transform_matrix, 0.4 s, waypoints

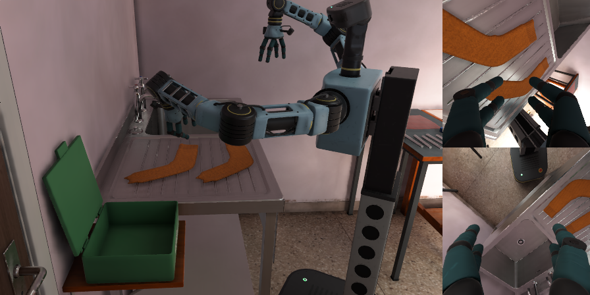R 428 -261 410, 0 1 -100, 19 98 1, 112, tips 19 -66 131, 19 66 131, -19 66 131, -19 -66 131. L 536 264 228, -3 -57 -82, -1 -82 57, 40, tips 19 28 131, 19 -28 131, -19 -28 131, -19 28 131. Base. Camera -149 1273 683, 43 -81 -40, -88 -48 1
right matrix: -0.981 0.193 0.005 0.428 0.193 0.981 0.006 -0.261 -0.003 0.006 -1.000 0.410; gripper: 0.112; thumb: 0.019 -0.066 0.131; index: 0.019 0.066 0.131; middle: -0.019 0.066 0.131; ring: -0.019 -0.066 0.131
left matrix: 1.000 -0.014 -0.025 0.536 -0.026 -0.821 -0.570 0.264 -0.013 0.571 -0.821 0.228; gripper: 0.040; thumb: 0.019 0.028 0.131; index: 0.019 -0.028 0.131; middle: -0.019 -0.028 0.131; ring: -0.019 0.028 0.131
base: 0.000 0.000 0.000

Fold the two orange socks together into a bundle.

right matrix: -0.981 0.194 0.003 0.428 0.194 0.981 0.007 -0.262 -0.002 0.007 -1.000 0.409
left matrix: 0.994 -0.112 -0.018 0.571 -0.113 -0.992 -0.062 0.260 -0.011 0.063 -0.998 0.140; thumb: 0.019 0.027 0.131; index: 0.019 -0.029 0.131; middle: -0.019 -0.029 0.131
